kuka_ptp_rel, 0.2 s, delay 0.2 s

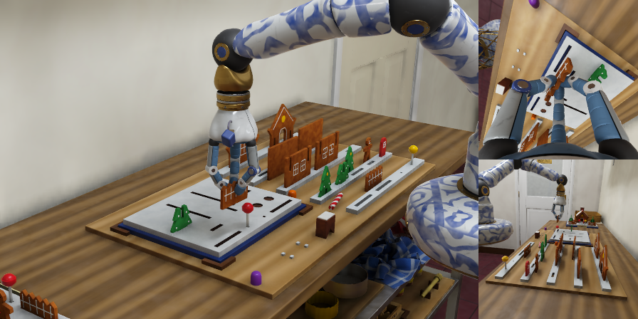R joints -51 52 -62 91 52 71 1, 550 123 916, -3 6 -100, 92 -40 -5, 4, tips 0 -11 146, 7 6 144, -8 6 144. Torso joints 514. Camera 315 1274 1397, 18 -92 -34, -98 -20 1

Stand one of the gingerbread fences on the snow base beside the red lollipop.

PTP_REL {A1 0.59, A2 1.26, A3 1.33, A4 -0.09, A5 0.95, A6 -1.39, A7 -0.32}
GRIP(0.0)
